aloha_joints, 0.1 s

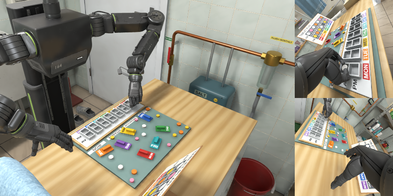R joints 118 81 -118 102 120 -61 -46, 465 -344 160, 0 0 -100, 50 87 0, 81, tips 13 -10 103, 18 89 104, 3 90 105, -11 90 102, -24 88 86. L joints 96 58 -122 133 48 -37 41, 392 116 29, 0 0 -100, -61 79 0, 6, tips 14 -25 91, 15 -51 92, 5 -36 58, -8 -35 51, -18 -33 46. Torso joints 697. Base. Camera 967 -589 699, -47 68 -57, 80 60 5
[1.678, 1.006, -2.128, 2.320, 0.838, -0.643, 0.720, 0.08, 0.014, -0.025, 0.091, 0.015, -0.051, 0.092, 0.005, -0.036, 0.058, -0.008, -0.035, 0.051, -0.018, -0.033, 0.046, 2.063, 1.408, -2.056, 1.786, 2.096, -1.073, -0.809, 1.00, 0.013, -0.010, 0.103, 0.018, 0.089, 0.104, 0.003, 0.090, 0.105, -0.011, 0.090, 0.102, -0.024, 0.088, 0.086, 0.697, 0.000, 0.000, 0.000]

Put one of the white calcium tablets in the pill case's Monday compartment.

[1.675, 1.009, -2.126, 2.319, 0.839, -0.639, 0.727, 0.08, 0.014, -0.024, 0.091, 0.015, -0.052, 0.092, 0.005, -0.036, 0.058, -0.008, -0.035, 0.051, -0.018, -0.033, 0.046, 2.063, 1.408, -2.056, 1.786, 2.096, -1.073, -0.809, 1.00, 0.013, -0.010, 0.103, 0.018, 0.089, 0.104, 0.003, 0.090, 0.105, -0.011, 0.090, 0.102, -0.024, 0.088, 0.086, 0.697, 0.000, 0.000, 0.000]
